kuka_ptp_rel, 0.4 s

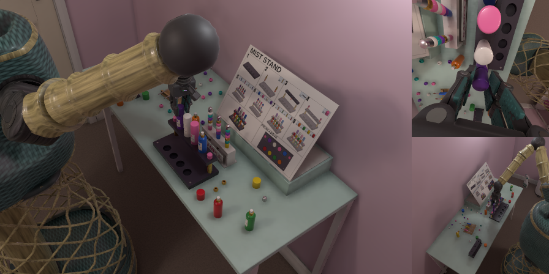R joints 140 41 30 133 -69 -41 -17, 539 -162 977, 1 19 -98, -99 16 2, 28. Torso joints 656. Base. Camera 25 -1104 1901, 39 59 -71, 83 -55 0

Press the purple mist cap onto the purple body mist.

PTP_REL {A1 -0.73, A2 -0.55, A3 -0.60, A4 0.06, A5 -1.10, A6 1.14, A7 0.67}
GRIP(0.0)
